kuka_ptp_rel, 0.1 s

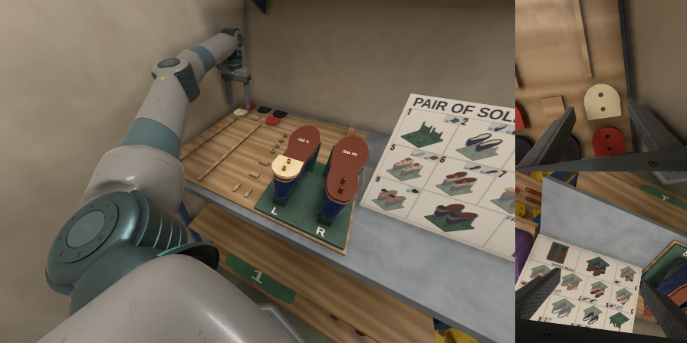R joints 119 59 -61 137 -67 95 -122, 413 -218 258, 48 26 -84, -47 88 0, 128. L joints 104 55 -95 39 90 -96 -2, 669 698 64, 8 2 -100, -24 97 0, 83. Torso joints 533. Base. Camera 115 57 413, 53 49 -69, 68 -73 0

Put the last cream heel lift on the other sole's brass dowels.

L: PTP_REL {A1 -0.05, A2 -0.01, A3 0.06, A4 -0.10, A5 0.08, A6 0.02, A7 -0.07}
